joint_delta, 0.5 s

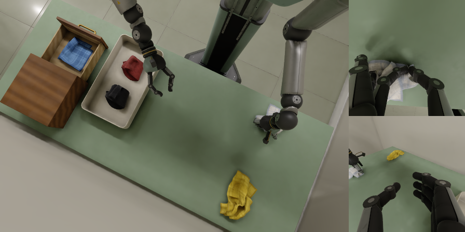R joints 56 67 -120 117 29 -2 141, 447 -142 997, 59 71 -38, 77 -64 0, 27, tips 0 -23 145, 23 21 146, 0 22 147, -23 21 146. L joints -14 -4 22 103 -14 -88 82, 348 345 806, -1 2 -100, 0 -100 -2, 0, tips 0 12 145, 23 -89 140, 0 -4 147, -23 -78 145. Torso joints 909. Base. Camera 622 -5 1783, -12 -6 -99, -46 89 0

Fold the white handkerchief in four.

R500500500500500500500499t500500500i500500500m500501500r500501500 L511469529559482437450501t500473484i500499500m500539470r500500500 B500500500
